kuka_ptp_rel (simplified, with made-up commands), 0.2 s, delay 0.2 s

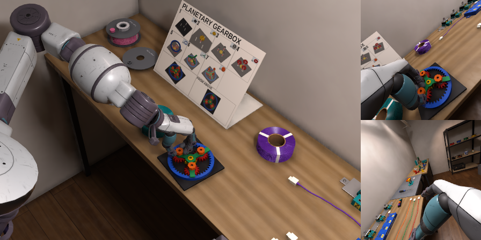R joints 21 104 34 138 -127 89 -27, 646 -413 274, 77 14 -62, 17 -99 -2, 119, tips 21 -14 152, 30 130 154, 6 130 155. L joints 152 59 -116 129 61 -70 80, 674 209 52, 0 2 -100, -100 -6 0, 17, tips 23 -40 152, 33 -77 154, 9 -77 154. Torso joints 290. Base. Camera 318 -625 1143, 27 63 -72, 92 -39 0

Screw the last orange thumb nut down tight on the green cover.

R: PTP_REL {A1 -0.10, A2 -0.07, A3 -0.11, A4 0.03, A5 -0.15, A6 -0.05, A7 0.04}
L: PTP_REL {A1 -0.05, A2 1.25, A3 -0.44, A4 -3.08, A5 10.46, A6 7.19, A7 -21.51}
L: GRIP(1.7)
SET_torso({t1 1.1})
